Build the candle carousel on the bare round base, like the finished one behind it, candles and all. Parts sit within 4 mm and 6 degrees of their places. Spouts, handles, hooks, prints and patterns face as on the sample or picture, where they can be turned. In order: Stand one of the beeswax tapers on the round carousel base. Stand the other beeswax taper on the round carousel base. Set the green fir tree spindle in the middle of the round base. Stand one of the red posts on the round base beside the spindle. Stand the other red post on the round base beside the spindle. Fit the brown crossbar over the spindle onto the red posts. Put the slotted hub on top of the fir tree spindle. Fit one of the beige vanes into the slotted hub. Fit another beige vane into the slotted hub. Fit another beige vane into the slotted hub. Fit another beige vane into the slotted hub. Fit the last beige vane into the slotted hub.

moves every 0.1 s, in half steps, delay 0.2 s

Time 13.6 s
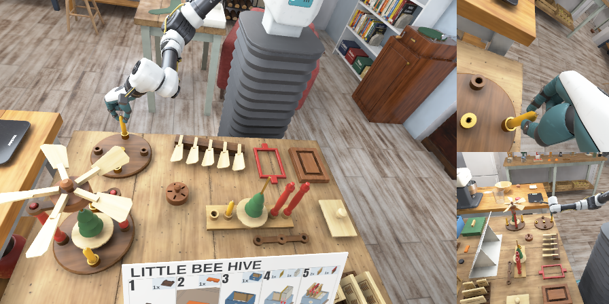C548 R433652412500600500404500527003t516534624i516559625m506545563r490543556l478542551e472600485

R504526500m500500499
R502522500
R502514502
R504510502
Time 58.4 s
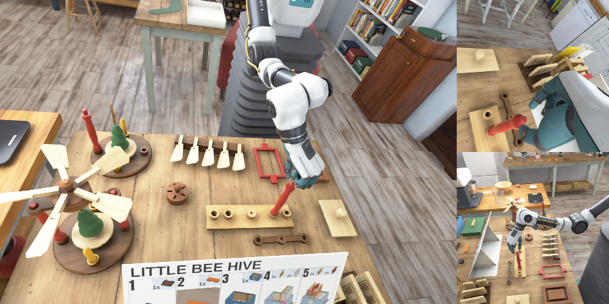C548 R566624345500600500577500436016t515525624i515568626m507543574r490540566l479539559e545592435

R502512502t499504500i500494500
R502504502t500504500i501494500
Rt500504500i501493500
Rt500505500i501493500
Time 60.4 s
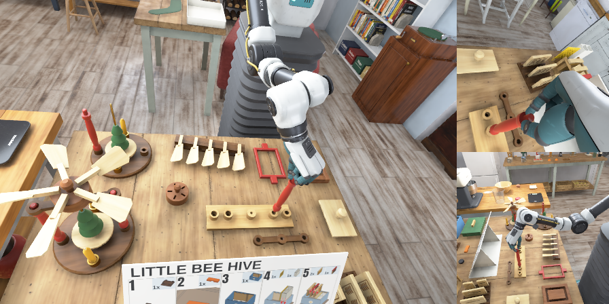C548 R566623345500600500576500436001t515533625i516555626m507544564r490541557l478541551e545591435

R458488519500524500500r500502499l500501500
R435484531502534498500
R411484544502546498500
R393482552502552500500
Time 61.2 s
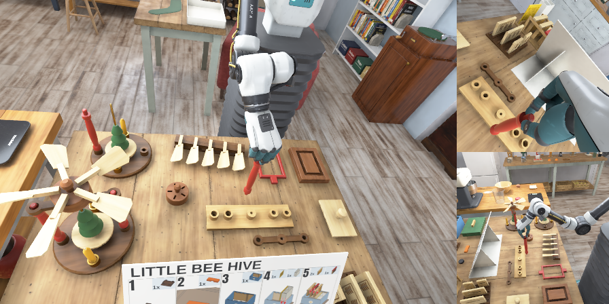C548 R538619357502600501539500408002t515533625i516555626m507545563r490543556l478542551e533605447

R379490557500556502500
R379490557500556502500
R377490557500556502500
R377490559502556502500
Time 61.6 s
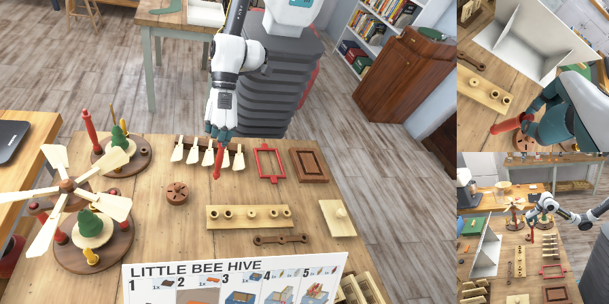C548 R516618366501600500506500400002t515533625i516555626m507545563r490543556l478542551e516612457

R381490556502558502500
R385490554502560502500
R393492552500560502500
R401496550500560502500
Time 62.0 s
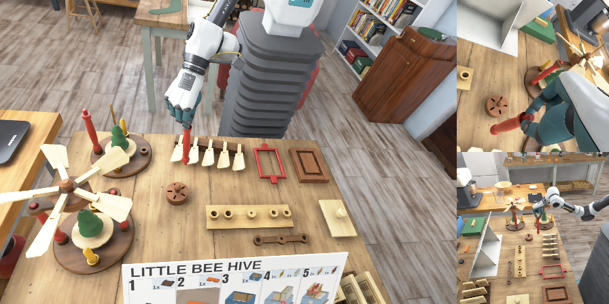C548 R488616379500600500462500408002t515533625i516555626m507545563r490543556l478542551e493609469

R409504548500562500500
R415512546500562500500
R425516542500560500500
R435516535498554500500
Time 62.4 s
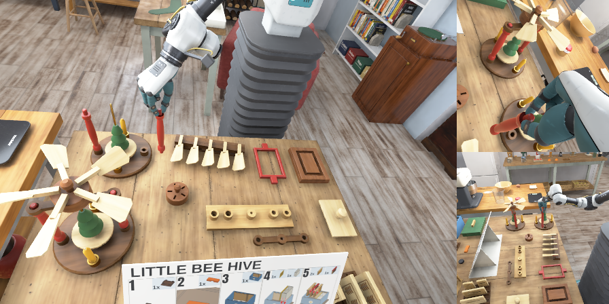C548 R470616387500600500431500427002t515533625i516555626m507545563r490543556l478542551e474600478

R449514527500546500500
R466512519500534502500
R482506510500520502500t502513496i502488496
R494500504500508500500
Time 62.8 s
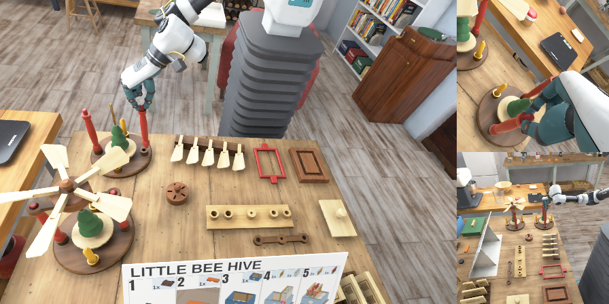C548 R455620395500600500408500461002t515533625i516555626m507545563r490543556l478542551e467594483

hold
hold
hold
hold
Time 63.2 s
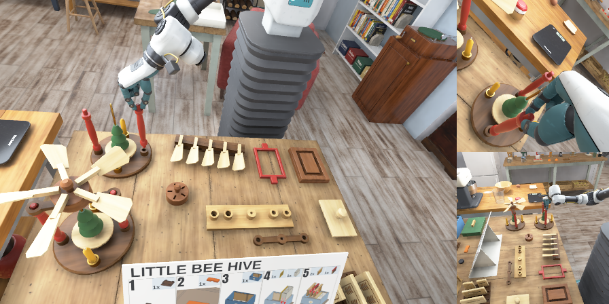C548 R453621396500600500406500466001t515534624i516555626m507545563r490543556l478542551e467594482

hold
R504498498
hold
R504496498
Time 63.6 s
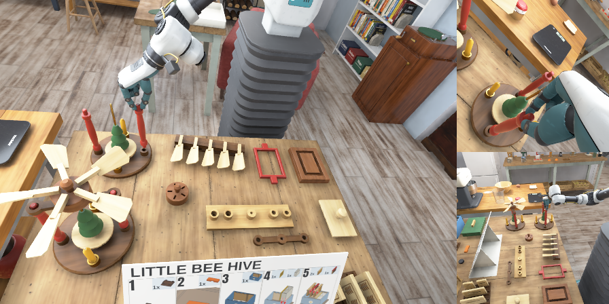C548 R453621396500600500406500466001t515534624i516555626m507545563r490543556l478542551e467594482

hold
hold
hold
R500504500
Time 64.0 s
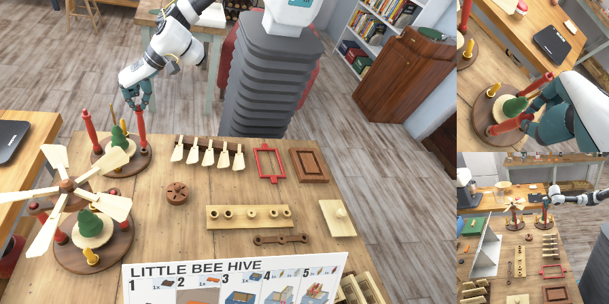C548 R454621395500600500406500466001t515534624i516555626m507545563r490543556l478542551e468595482

R498510498
R500514498
R502512498
R502510500
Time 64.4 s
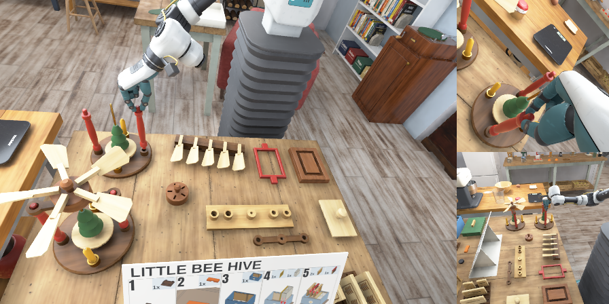C548 R453623395500600500406500466001t515534624i516555626m507545563r490543556l478542551e468595482

R502508500
R502506500
hold
hold
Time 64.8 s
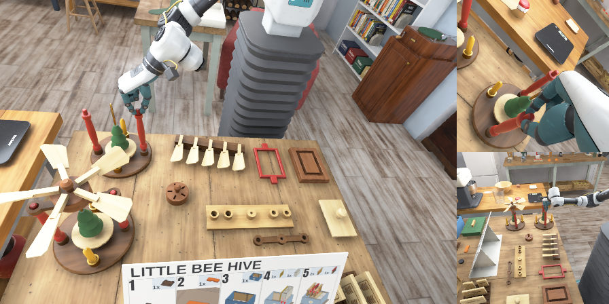C548 R453625395500600500406500466001t515534624i516555626m507545563r490543556l478542551e469597482

R504506502
R506510502
R508518502
R506526502
R504534502
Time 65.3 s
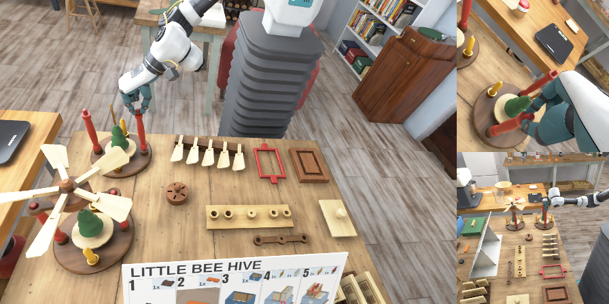C548 R453625395500600499406500466001t515534624i516555626m507545563r490543556l478542551e470597482

R504538502
R502538502
R502532500
Rt501511496i502487495
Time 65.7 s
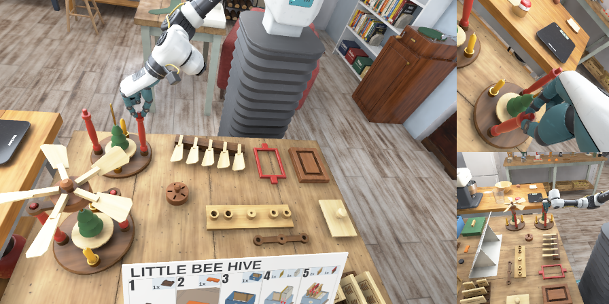C548 R454629395499600499406499466001t515534624i516555626m507545563r490543556l478542551e472599483

R504528502
R504522502
R504514502
R504504502
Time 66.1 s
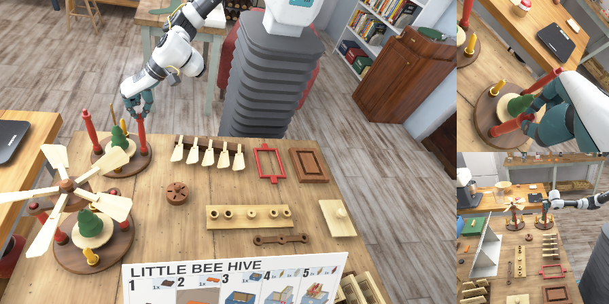C548 R454629395499600498406498466002t515533624i516554626m507545563r490543556l478542551e473600483

R504498502
hold
R506498502
hold
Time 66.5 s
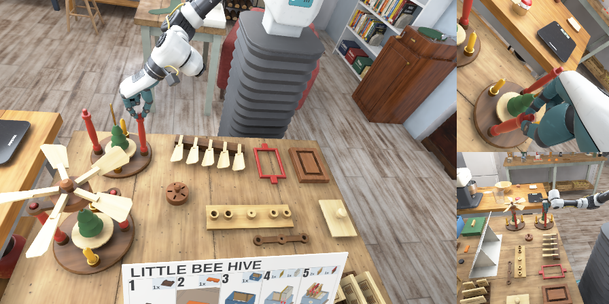C548 R453629395500600499406500466002t515533624i516554626m507545563r490543556l478542551e472599483

hold
hold
R502496500t500506499i501494498
Rt500499500i500499500
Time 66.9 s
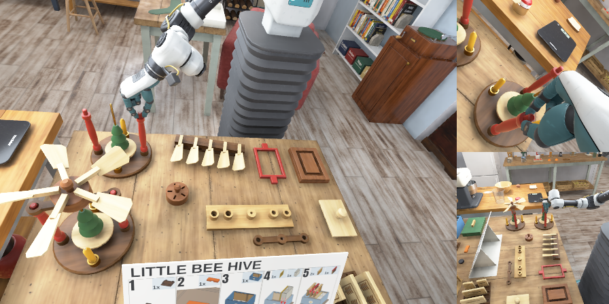C548 R454629395500600500406500466002t515532624i516554626m507545563r490543556l478542551e472599483

R502494500t500498500i500502500
Rt500496500i499504500
Rt500493500i499511499m500500502r500499502l500499501
Rt500495500m500499505r500496504l501498505
Rt501500500m500499503r500499505l500499503
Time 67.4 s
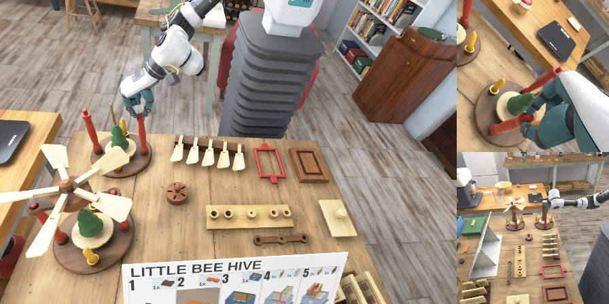C548 R454628395500600500406500466007t515529624i516557626m507545563r490543556l478542551e472599483

Rt500502500m500499506r500499503l501498505
Rm500500505r500501504l501499504
R502492500t500494500i500507500m499500505
R502484500r500500503l500500502
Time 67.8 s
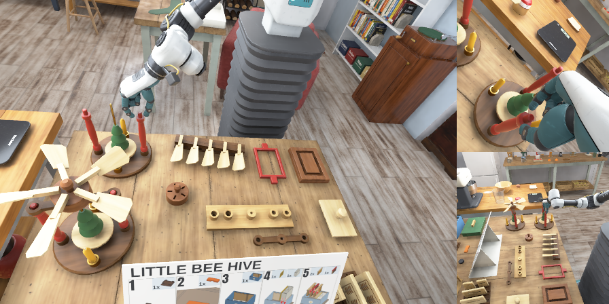C548 R454628395500600500406500466013t515527624i515566625m507543569r490541561l478540556e471599483

R502472500m500500502r500500502
R502464500m500500502l500500501
R502460500t500499500r500499501
R504466500r500499501
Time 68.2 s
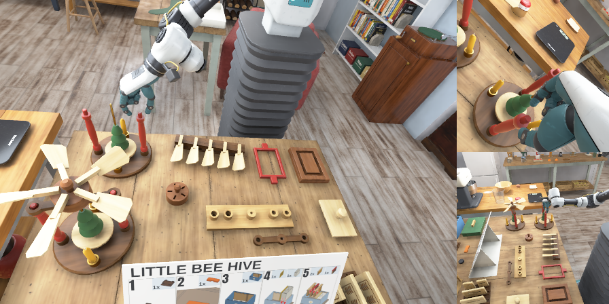C548 R454625395500600500406500466022t515521624i515573625m506543573r490541565l478539559e470598482

R502474500
hold
R502494500
hold
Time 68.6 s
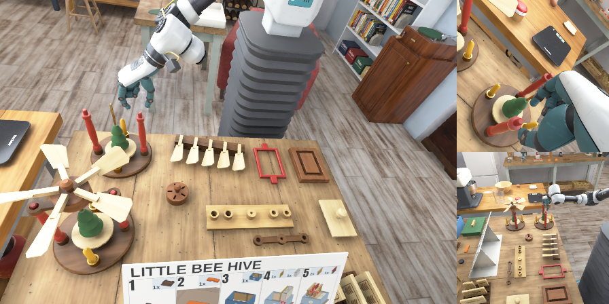C548 R454620395500600500406500466023t515521624i515573625m506543574r490540566l479539559e467594481

hold
B500499503
B499498510
B499496521
B499493533
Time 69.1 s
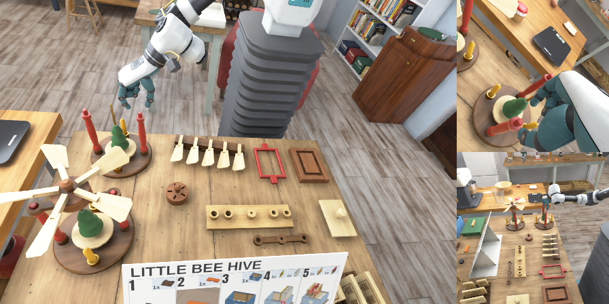C548 R454619394500600500406500466023t515521624i515573625m506543574r490540566l479539559e467594481

B498490544
B497488554
B497487562
B498486569
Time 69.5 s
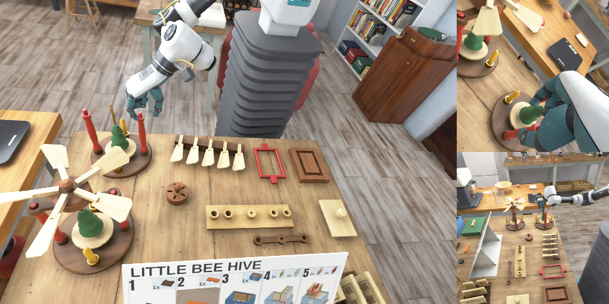C548 R464619383500600500410500456023t515521624i515573625m506543574r490540566l479539559e467594472

B497485573
B497483578
B497483580
B497483580
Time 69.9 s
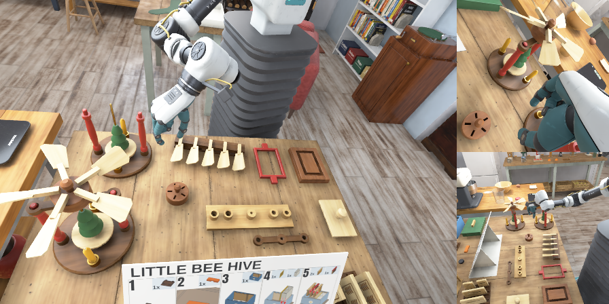C548 R485619363500600500421500438023t515521624i515573625m506543574r490540566l479539559e470594452

B497483579
R504496502 B497483577
B497485572
B498487565
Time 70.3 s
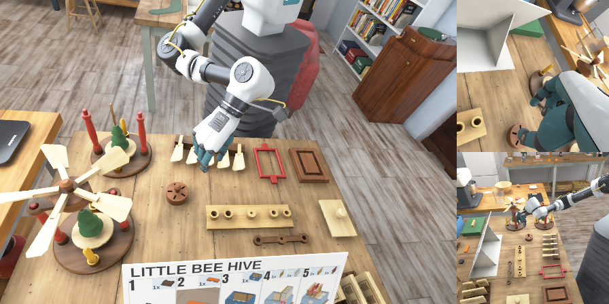C548 R510619348500600500436500424023t515521624i515573625m506543574r490540566l479539559e479594429

B498488557
B498489549
B498492538
B499494527
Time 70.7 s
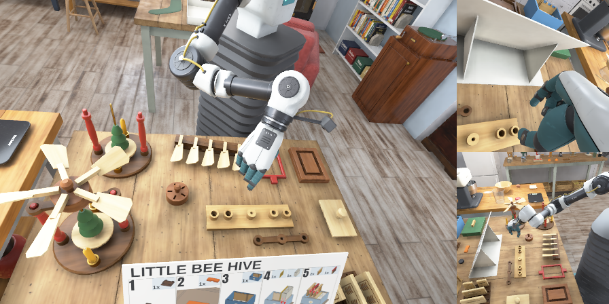C548 R537619339500600500452500412023t515521624i515573625m506543574r490540566l479539559e490594412

B499497516
hold
hold
hold
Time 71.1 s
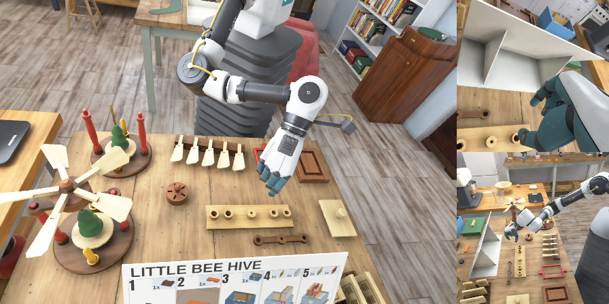C548 R549620336500600500460500409023t515521624i515573625m506543574r490540566l479539559e496594406

hold
hold
R506510498500492498500
R514526496498480494500
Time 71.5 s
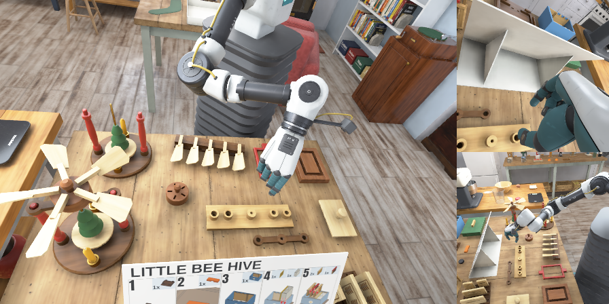C548 R549619337500600500460500408023t515521624i515573625m506543574r490540566l479539559e496594406

R522552490496464490500
R532574483496450484500
R539596475498436480500
R545608471500430478500
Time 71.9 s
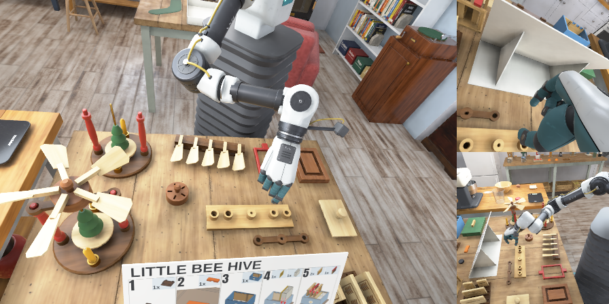C548 R552627335505600499476500403023t515521624i515573625m506543574r490540566l479539559e492593407

R541602473500434478500
R538590477502440480500
R534580477502446482500
R532568479504452484500
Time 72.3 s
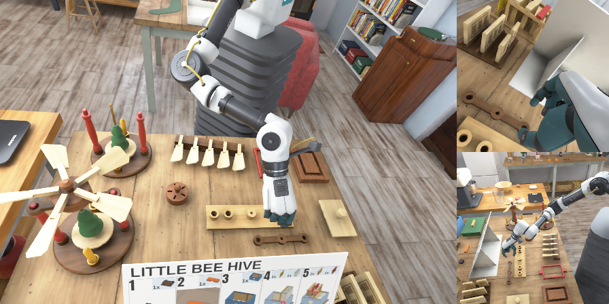C548 R561647330518598505521501402023t515521624i515573625m506543574r490540566l479539559e491596411

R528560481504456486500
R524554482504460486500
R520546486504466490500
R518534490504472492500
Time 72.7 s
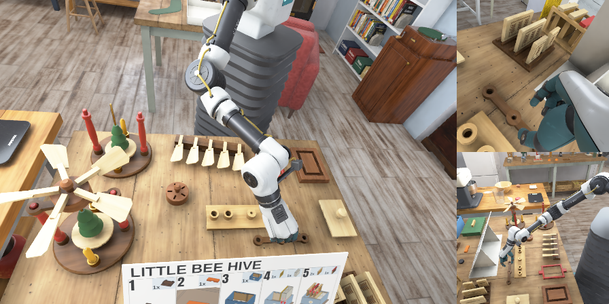C548 R566662326524596516552501414023t515521624i515573625m506543574r490540566l479539559e501600409

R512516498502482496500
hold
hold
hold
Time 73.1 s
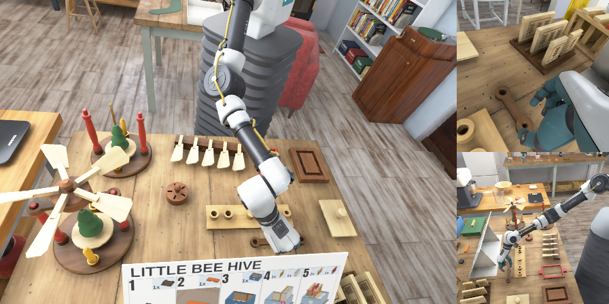C548 R569668324526594522564500424023t515521624i515573625m506543574r490540566l479539559e515598403

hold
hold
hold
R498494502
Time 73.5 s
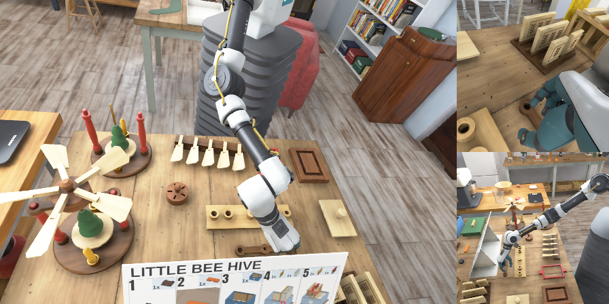C548 R569668324526594522565500424023t515521624i515573625m506543574r490540566l479539559e515598403

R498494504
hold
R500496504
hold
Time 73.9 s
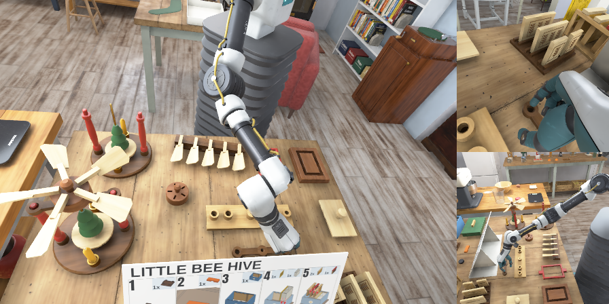C548 R569668324526594522565500424023t515521624i515573625m506543574r490540566l479539559e514598403

hold
R492496500500510500500
R480496494500522500500
R458496487500540500500
R444496483500554500500
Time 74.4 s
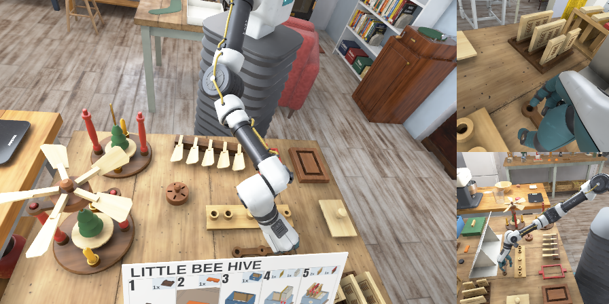C548 R568668323527594521562500421023t515521624i515573625m506543574r490540566l479539559e514598403

R438496481498560500500
R442494479498560500500
R456494483500548498500
R470496489500532498500
